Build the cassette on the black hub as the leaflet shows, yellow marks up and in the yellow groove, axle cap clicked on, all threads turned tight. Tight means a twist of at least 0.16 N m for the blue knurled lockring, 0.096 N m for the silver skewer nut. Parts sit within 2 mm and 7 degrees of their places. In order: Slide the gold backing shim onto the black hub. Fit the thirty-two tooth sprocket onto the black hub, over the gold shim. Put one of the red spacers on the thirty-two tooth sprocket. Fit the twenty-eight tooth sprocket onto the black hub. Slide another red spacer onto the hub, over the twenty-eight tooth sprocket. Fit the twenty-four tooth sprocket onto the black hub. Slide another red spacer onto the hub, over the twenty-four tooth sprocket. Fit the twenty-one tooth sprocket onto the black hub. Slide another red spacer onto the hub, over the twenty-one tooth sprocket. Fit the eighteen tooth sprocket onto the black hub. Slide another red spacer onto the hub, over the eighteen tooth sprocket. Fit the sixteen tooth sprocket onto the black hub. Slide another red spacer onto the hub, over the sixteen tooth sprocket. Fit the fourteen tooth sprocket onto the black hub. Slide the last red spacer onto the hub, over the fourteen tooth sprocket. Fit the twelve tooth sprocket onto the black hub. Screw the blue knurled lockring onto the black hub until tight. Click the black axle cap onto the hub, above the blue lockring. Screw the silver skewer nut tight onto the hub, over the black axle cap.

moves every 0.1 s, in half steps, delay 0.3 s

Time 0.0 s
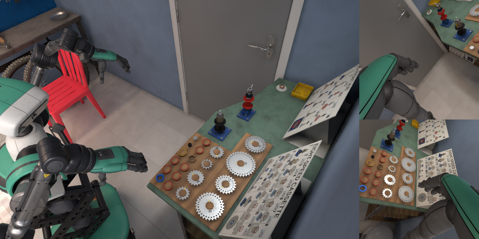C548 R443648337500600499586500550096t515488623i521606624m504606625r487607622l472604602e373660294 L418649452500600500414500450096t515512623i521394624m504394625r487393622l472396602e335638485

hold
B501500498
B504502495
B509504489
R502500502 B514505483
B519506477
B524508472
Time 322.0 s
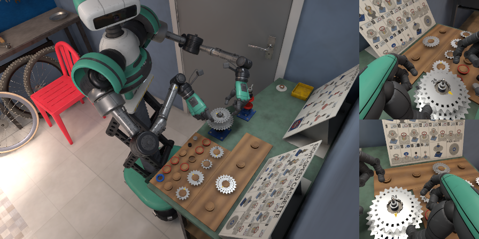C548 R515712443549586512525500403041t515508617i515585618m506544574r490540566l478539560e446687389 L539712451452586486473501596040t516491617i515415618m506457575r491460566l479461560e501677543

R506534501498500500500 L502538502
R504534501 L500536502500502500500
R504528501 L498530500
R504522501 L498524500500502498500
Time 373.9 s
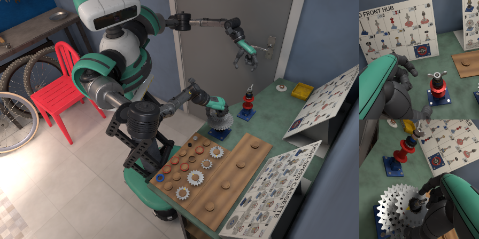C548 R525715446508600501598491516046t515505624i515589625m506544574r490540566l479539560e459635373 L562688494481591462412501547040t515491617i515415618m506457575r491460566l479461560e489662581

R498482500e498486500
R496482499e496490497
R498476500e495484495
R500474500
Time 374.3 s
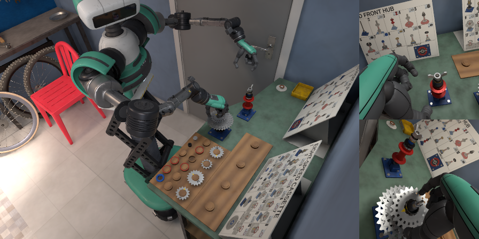C548 R524712446509600501598491516046t515505624i515589625m506544574r490540566l479539560e458633373 L562688494481591462412501547040t515491617i515415618m506457575r491460566l479461560e489661581

hold
R500492500
hold
hold
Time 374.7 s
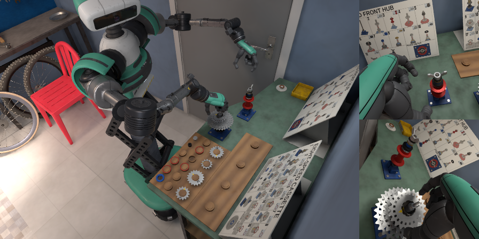C548 R524708446509600501598491516046t515505624i515589625m506544574r490540566l479539560e457630372 L562688494481591462412500547040t515491617i515415618m506457575r491460566l479461560e489662581

R506492503499504506500
R511486506498508512500
R509488506498508512500
R503494505498506510500
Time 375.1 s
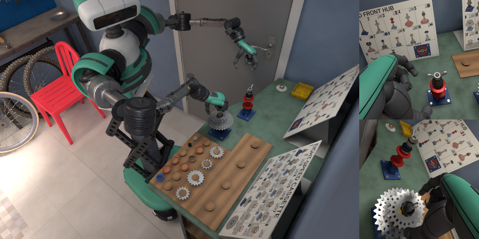C548 R524707446508600501598492516046t515505624i515589625m506544574r490540566l479539560e457629372 L562688494481591462412501547040t515491617i515415618m506457575r491460566l479461560e489662581

R500498502499504506500
R500498500
hold
hold
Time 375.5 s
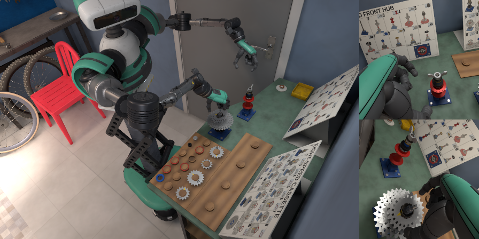C548 R525705447500600500599500511046t515505624i515589625m506544574r490540566l479539560e460627375 L562688494481591462412500547040t515491617i515415618m506457575r491460566l479461560e489662581

R495510495501500492500
R489520494502498488500
R487522494502498488500
R492514497502498490500
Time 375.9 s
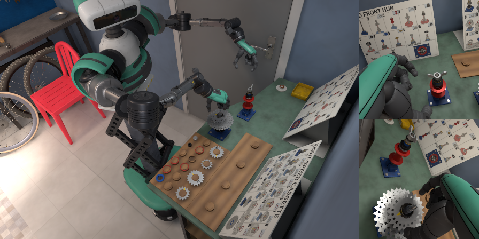C548 R525705447500600500599500510046t515505624i515589625m506544574r490540566l479539560e460627376 L562688494481591462412501547040t515491617i515415618m506457575r491460566l479461560e489662581

R496512497
R500510500
R500508500
R500508500
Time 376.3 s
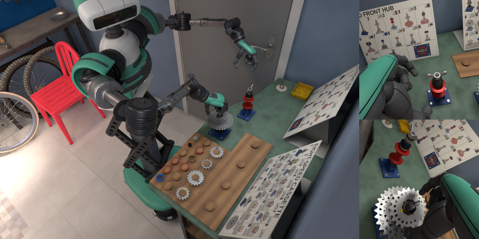C548 R524709446508600501599492511046t515505624i515589625m506544574r490540566l479539560e458631373 L562688494481591462412501547040t515491617i515415618m506457575r491460566l479461560e489662581

R500508500
R498508500
R498508500e503500505
R500508500
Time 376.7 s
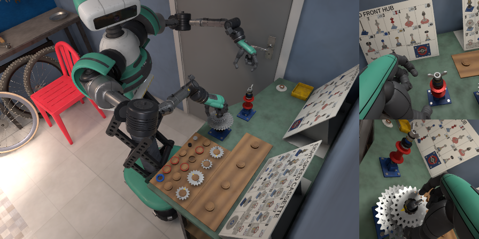C548 R524711446508600501599492511046t515505624i515589625m506544574r490540566l479539560e458632373 L562688494481591462412501547040t515491617i515415618m506457575r491460566l479461560e489662581

R500508500
R498512500
R502506500
R502504500
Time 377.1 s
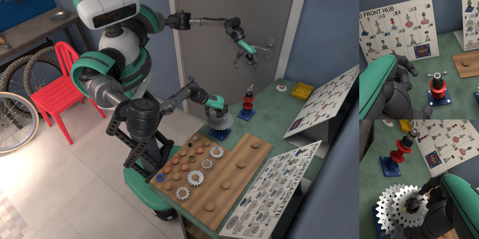C548 R524713446508600501599492511046t515505624i515589625m506544574r490540566l479539560e459632373 L562688494481591462412501547040t515491617i515415618m506457575r491460566l479461560e489661581

R502502500
R502500500
R504500501
R504500501
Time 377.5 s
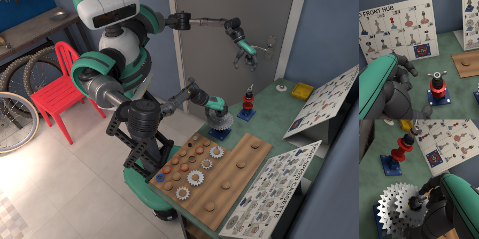C548 R524715446508600501599492511046t515505624i515589625m506544574r490540566l479539560e459634374 L562688494481591462412500547040t515491617i515415618m506457575r491460566l479461560e489661581

hold
hold
R500498500
hold
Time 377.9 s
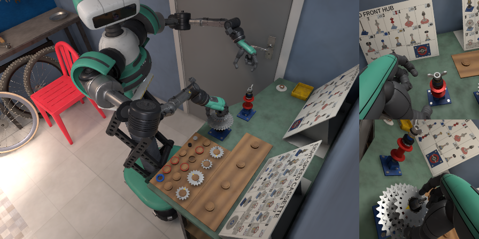C548 R525715446508600501599492511046t515505624i515589625m506544574r490540566l479539560e459634374 L562688494481591462412501547040t515491617i515415618m506457575r491460566l479461560e489661581

hold
hold
R500496500
R498492500
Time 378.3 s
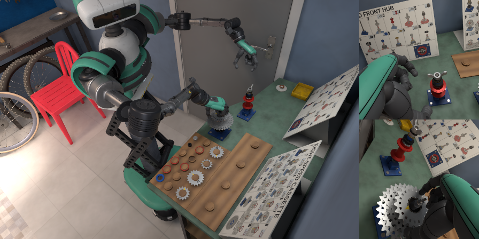C548 R525715446508600501599492511046t515505624i515589625m506544574r490540566l479539560e459634374 L562688494481591462412501547040t515491617i515415618m506457575r491460566l479461560e489661581

R498490500
R498488500
R498482500
R498476500
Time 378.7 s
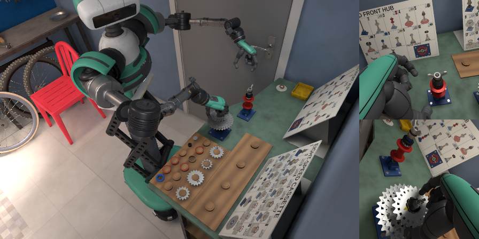C548 R524714446508600501599492511046t515505624i515589625m506544574r490540566l479539560e459633374 L562688494481591462412500547040t515491617i515415618m506457575r491460566l479461560e489661581

R498476500
R500478500
R500486500
hold
